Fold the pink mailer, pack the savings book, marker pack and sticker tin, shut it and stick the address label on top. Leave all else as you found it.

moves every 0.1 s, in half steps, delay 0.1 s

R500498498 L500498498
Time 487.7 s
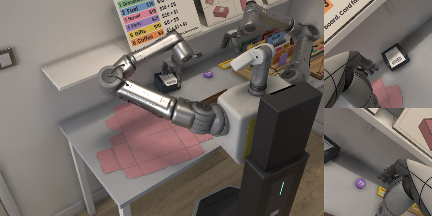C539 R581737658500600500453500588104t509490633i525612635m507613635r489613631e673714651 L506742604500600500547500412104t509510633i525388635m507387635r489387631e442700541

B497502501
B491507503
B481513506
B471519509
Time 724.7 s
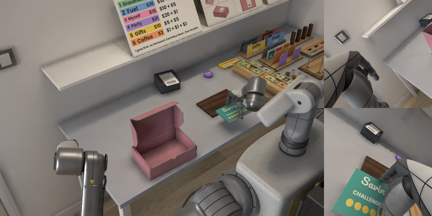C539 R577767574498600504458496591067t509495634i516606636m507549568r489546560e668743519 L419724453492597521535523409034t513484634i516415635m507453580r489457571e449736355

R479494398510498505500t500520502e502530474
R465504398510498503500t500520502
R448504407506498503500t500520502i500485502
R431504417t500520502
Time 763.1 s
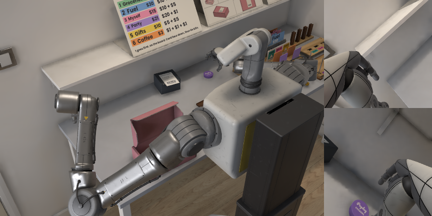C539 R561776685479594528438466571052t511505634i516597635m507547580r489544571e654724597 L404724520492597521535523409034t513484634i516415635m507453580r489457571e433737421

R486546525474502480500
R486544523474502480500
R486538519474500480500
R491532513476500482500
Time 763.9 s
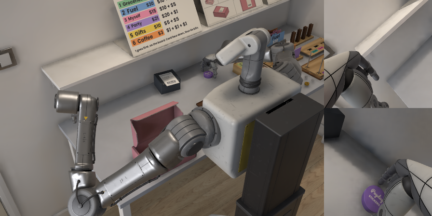C539 R559793690499600502435498576052t511504634i516597635m507547580r489544571e634716609 L404723520492597521535523409034t513484634i516415635m507453580r489457571e433737421

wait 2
Rt500501500i500498500
Rt501505500i500495500
Rt501508500i500491500
Rt502511500i500490500
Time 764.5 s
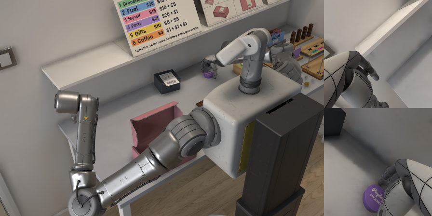C539 R558793689499600502435498576049t511505634i516594635m507547580r489544571e634716609 L404724520492597521535523409034t513484634i516415635m507453580r489457571e433737421

Rt502512500i500489500
Rt502511500i500489500
R502500500t502510500i500494500
Rt500503500i501497500m500500499
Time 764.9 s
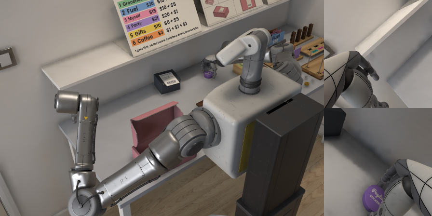C539 R558793689499600502435498576036t512513634i516583636m507547580r489544571e634716609 L404724520492597521535523409034t513484634i516415635m507453580r489457571e433737421

Rt500509499i501491498m500500497r500500498
Rt501516498i502484497m500500496r500500497
Rt500517498i501484497r500500497
Rt501519498i501483497m500500497r500500497
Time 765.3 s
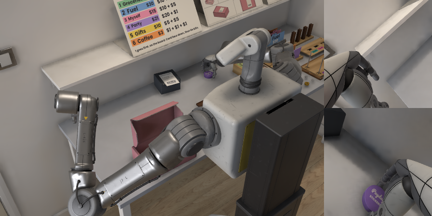C539 R558793690499600502435498576035t513514634i517582635m507547577r489544568e634716609 L404724520492597521535523409034t513484634i516415635m507453580r489457571e433737421

Rt501519498m500500497r500500497
Rt501518498m500500497r500500497
Rt501518498m500500497r500501497
R502496498t501518498m500500497r500501497
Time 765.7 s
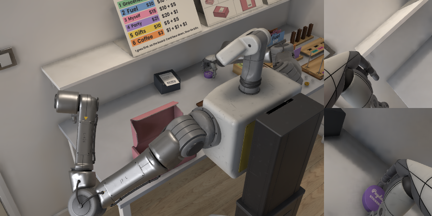C539 R559793690499600502435498576035t513514634i516582635m507547574r489544565e634716609 L404724520492597521535523409034t513484634i516415635m507453580r489457571e433737421

R502478496506500505500t501518498m500500497r500501497 L502498498
R505456492511500509500t501519497m500500497r500501497e533484495
R511446487519500514500t501519497m500501497e552492485
R514446481524500518500t501519497r500501499
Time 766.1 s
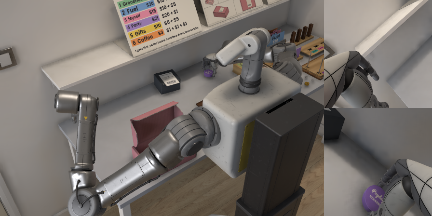C539 R559788689495600507435492576035t513514634i516582635m507547570r489546561e641714607 L404724520492597521535523409034t513484634i516415635m507453580r489457571e433736421

R518446476528500523500t501518498i502483497
R521444470528500523500t500518498m500501499
R525442464528500523500t500518498
R528440462528498523500t501518498
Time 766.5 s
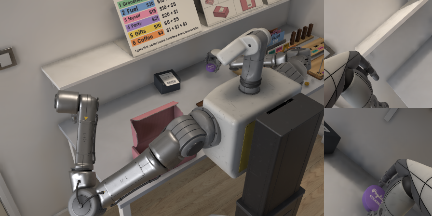C539 R562776685481595526438468572035t513514634i516582635m507549568r489546561e656721596 L404723520492597521535523409034t513484634i516415635m507453580r489457571e433737421

R530438461526498520500t501518497
R532434459523500516500t501518497
R534428455515500511500t500518497
R534426455509500507500t500518498
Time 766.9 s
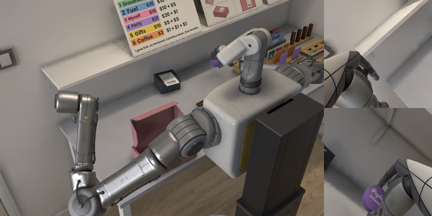C539 R568762677470586542443449564035t513514634i516582635m507549568r489546561e668727584 L404723520492597521535523409034t513484634i516415635m507453580r489457571e433737421

R523450470t500518498
Rt500518498
Rt500518498
R500498500t500518498
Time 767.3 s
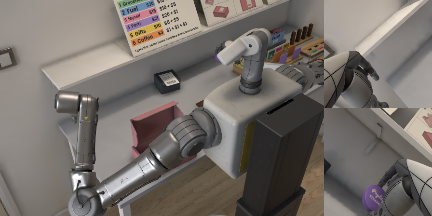C539 R571754672468584544444446563035t513514634i516582635m507549568r489546561e672724582 L404723520492597521535523409034t513484634i516415635m507453580r489457571e433737421

Rt500519498
Rt500519497 B494501500
R502498498t500518497 B483503500
Rt500518497 B471505500
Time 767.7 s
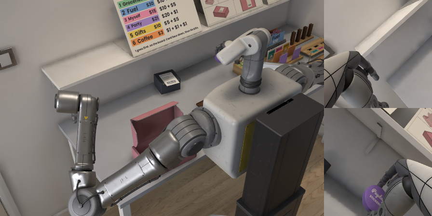C539 R571754671468584544444446563035t513514634i516582635m507549568r489546561e674724579 L404724519492597521535522409034t513484634i516415635m507453580r489457571e434736418

Rt500518498 B460507500
Rt500518498 B450508500
Rt500518498 B442509499
Rt500518497 B437510499
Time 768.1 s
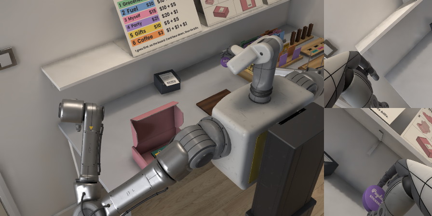C539 R580754654468584544444446563035t513514634i516582635m507549568r489546561e683724561 L413723502492597521535523409034t513484634i516415635m507453580r489457571e443736400

Rt500518497 B435511500
Rt500518497 B435511500
Rt500518498 B436511500
Rt500518498 B441510499
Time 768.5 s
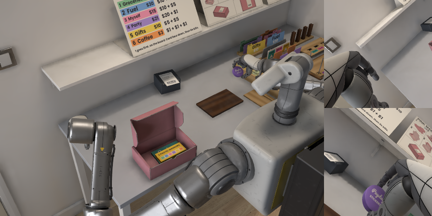C539 R593754629468584544444446563035t513514634i516582635m507549568r489546561e695724536 L425723478492597521535523409034t513484634i516415635m507453580r489457571e455737376

Rt500518498 B448509500
Rt500518498 B457507500
Rt500518498 B468505500
Rt500519497 B480503499
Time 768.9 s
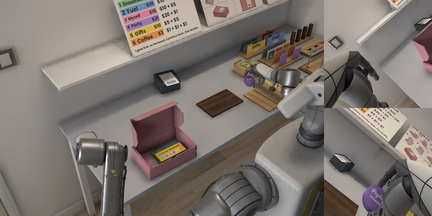C539 R602753610468584545444446563035t513514634i516582635m507549568r489546561e703724520 L434723459492597522535523409034t513484634i516415635m507453580r489457571e464737359

Rt500519497 B492503499
Rt500518497 B498511497
Rt500518498 B500526492
Rt500518498 B500541487
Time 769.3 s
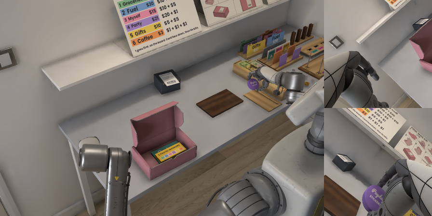C539 R603755607468584544445446564035t513514634i516582635m507549568r489546561e702724514 L435723457492597521534523409034t513484634i516415635m507453580r489457571e460737356

Rt500518498 B500549485
Rt500518497 B499550485
Rt499518497 B499543487
Rt499518497 B500529490
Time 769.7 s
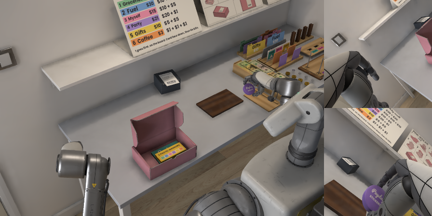C539 R594753593471584546447446565035t513514634i516582635m507549568r489546561e690724497 L419724450493597522530523407034t513484634i516415635m507453580r489457571e442737350

Rt499518498 B500513496
Rt499518498
Rt499518498
Rt499519497
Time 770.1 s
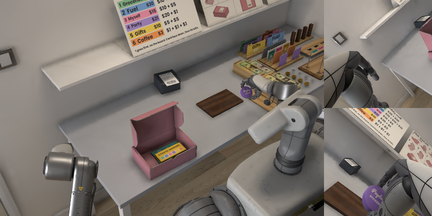C539 R593754591471584546448446566035t513514634i516582635m507549568r489546561e688724495 L417723450493597522529523407034t513484634i516415635m507453580r489457571e439736350

Rt499519497
Rt499518497
Rt499518497
Rt499518498
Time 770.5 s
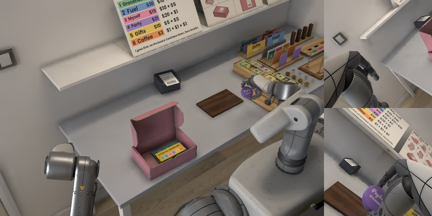C539 R593754591471584546448446566035t513514634i516582635m507549568r489546561e688724495 L416724450493597522529523407034t513484634i516415635m507453580r489457571e439737349

Rt499518498
Rt499518498
Rt499519497
R484506476494502497500t499519497
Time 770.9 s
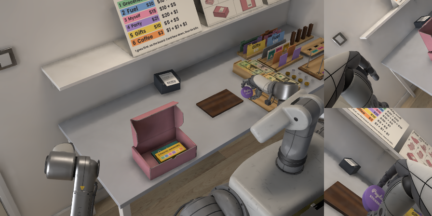C539 R593754591471584546448446566035t513514634i516582635m507549568r489546561e688724495 L416723450493597522529523407034t513484634i516415635m507453580r489457571e439737349

R459520446485506493500t499518497
R441528422479508488500t499518497
R435530416475508488500t499518497
R437532416475508488500t499518498
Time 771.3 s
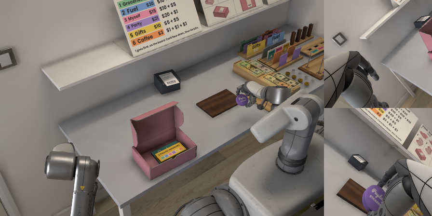C539 R581761575480592534449461577035t513514634i516582635m507549568r489546561e685725498 L416724450493597522529523407034t513484634i516415635m507453580r489457571e439736349

R437532416475508488500t499518498e455516534
R435526418477506488500t499518498i502483497
R429518423481504490500t499518497
R423510425487504493500t499518497
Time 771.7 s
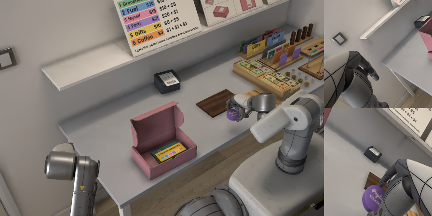C539 R569766560488597522450475583035t513514634i517582635m507549568r489546561e674731505 L416723450493597522529523407034t513484634i516415635m507453580r489457571e439736349

R418504426490502495500t499518497
R416502428490502495500t499518498e409542528
R416502428490502495500t499518498e403538527
R416500430492502495500t499518498e398538521
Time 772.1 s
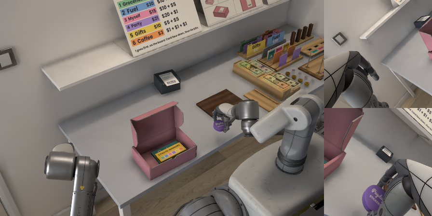C539 R549768543492599515452483586035t513514634i517582635m507549568r489546561e655740510 L416724450493597522529523407034t513484634i516415635m507453580r489457571e439736349

R414500432494502497500t499518497e392538514
R412500436496500498500t499518497e391534508
R409500439t499518497e389530504
R407500441498500500500t499518498e388524498
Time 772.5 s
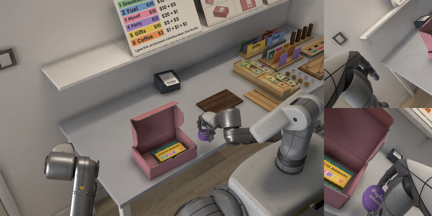C539 R532768531493599513452486586035t513514634i517582635m507549568r489546561e633748512 L416724450493597522529523407034t513484634i516415635m507453580r489457571e439736349

R407500443t499518498e390518494
R407500443t499518498e391514488
R409500443t499518497e393510484
R409500443t499518497e396506478
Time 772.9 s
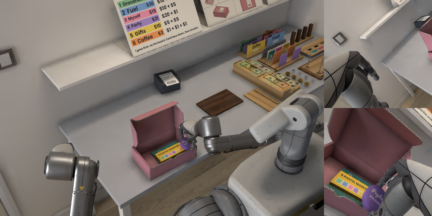C539 R510768518494599512452487587035t513514634i517582635m507549568r489546561e610751510 L416724450493597522529523407034t513484634i516415635m507453580r489457571e439737349

R409498443t499518497e398500474
R409498443t499518498e400496471
R409500443t499518498e403494467
R434500458t499518498e428494473
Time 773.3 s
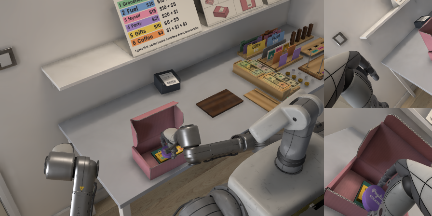C539 R492769508494599512452487587035t513514634i517582635m507549568r489546561e588750504 L416724450493597522529523407034t513484634i516415635m507453580r489457571e439736349

R470498479t499518497
Rt499518497
Rt499518497
Rt499518498
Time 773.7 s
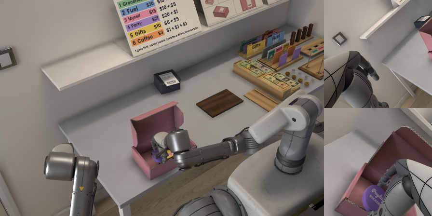C539 R488769505493599512452487587035t513514634i517582635m507549568r489546561e584750502 L416723450493597522529523407034t513484634i516415635m507453580r489457571e439736350

Rt499518498
R494500503t499518498
R466512525t499518497
R444526543498500500500t499518497
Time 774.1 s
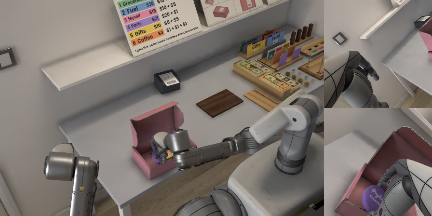C539 R485770507493599512452486587035t513514634i517582635m507549568r489546561e582749502 L416724450493597522529523407034t513484634i516415635m507453580r489457571e439736349

R452546542490498495500t499518497
R475560530485498493500t499518497e484494497
R493570513486500495500t499518498e497506492
R501568506492500497500t499518498
